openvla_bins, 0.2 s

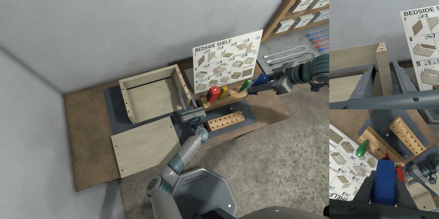R 405 -109 743, -36 7 93, -59 75 -28, 42. L 112 -97 949, -30 -90 33, 95 -28 12, 45. Base. Camera 1810, 0 -35 -94

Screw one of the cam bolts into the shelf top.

137 148 124 130 110 83 63 128 128 128 128 128 128 89 128 128 128
